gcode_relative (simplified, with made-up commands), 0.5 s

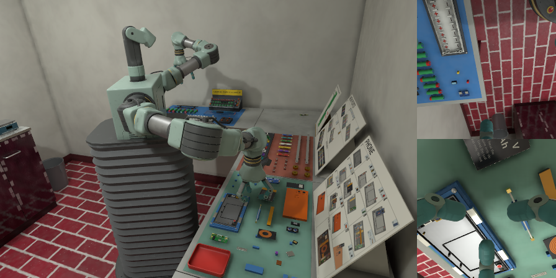R 441 -305 845, 0 0 -100, 14 -99 0, 46, tips 0 -31 133, 27 15 132, -27 16 132. L 165 588 1123, 0 0 -100, 0 -100 0, 142, tips 0 82 147, 71 -41 147, -71 -41 147. Base. Camera 281 -1075 1450, 1 91 -42, 100 -4 -6

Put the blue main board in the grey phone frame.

T1 G91 G1 X74.2 Y86.7 Z-0.8 A0.4 B0.3 C1.7 S46.4
T2 G91 G1 X-0.1 Y0.4 Z-0.2
